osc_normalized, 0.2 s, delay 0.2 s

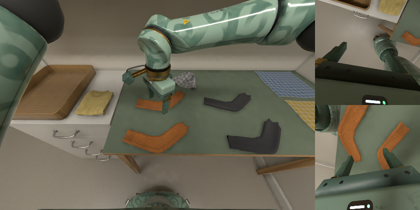R 455 -1 954, 0 0 -100, 83 55 0, 83. L 361 441 1151, 0 0 -100, 0 -100 0, 110. Base. Head 0 50. Camera 194 0 1252, 64 0 -77, 0 -100 0

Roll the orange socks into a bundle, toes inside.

[-0.015, -0.061, -0.029, 0.004, -0.002, -0.226, -0.40, 0.000, 0.000, 0.000, 0.000, 0.000, 0.000, -1.00, 0.000, 0.000, 0.000, 0.000, 0.000]
